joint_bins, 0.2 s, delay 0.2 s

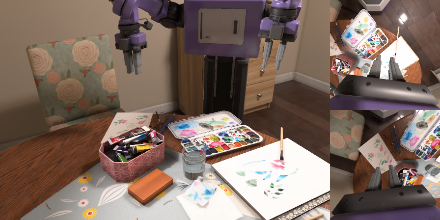R joints 129 39 53 88 92 97 -163, 551 -221 226, 1 3 -100, 17 99 4, 23. L joints 156 7 9 89 16 -79 21, 536 216 274, 3 -7 -100, 16 99 -6, 24. Torso joints 659. Camera 1380 199 549, -83 -31 -46, -33 94 -4

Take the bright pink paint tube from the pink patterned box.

115 124 135 117 134 110 197 62 116 159 146 131 116 138 64 64 128
